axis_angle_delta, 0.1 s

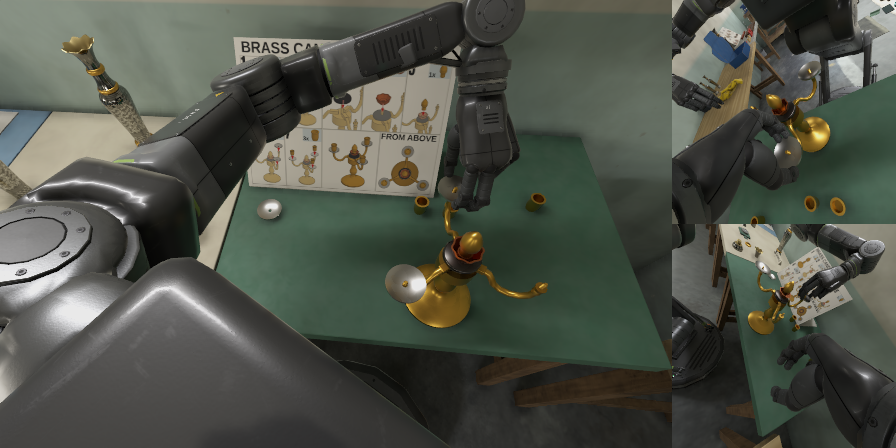R 353 -258 222, 0 0 -100, 21 98 0, 34, tips 14 23 124, 24 71 125, 7 71 125, -10 40 66, -21 39 59. L 429 79 197, -1 0 -100, 72 69 -1, 46, tips 15 -16 124, 23 -77 125, 6 -78 125, -10 -43 56, -22 -42 51. Base. Head 35 57. Camera 68 39 609, 41 32 -85, 58 -82 -2

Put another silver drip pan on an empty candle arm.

right position: 0.0 0.0 0.0; rotation: -0.55 -0.84 -0.01 0.1; gripper: 3.4; thumb: 0.0 0.0 0.0; index: -0.1 0.0 0.0; middle: 0.0 0.0 0.0; ring: 0.0 0.0 0.0; little: 0.0 0.0 0.0
left position: -0.1 0.0 0.1; gripper: 4.7; thumb: 0.0 0.1 0.0; index: 0.0 -0.1 0.0; middle: -0.1 -0.1 0.0; ring: 0.0 0.1 0.0; little: 0.0 0.0 0.0
base: 0.0 0.0 0.0
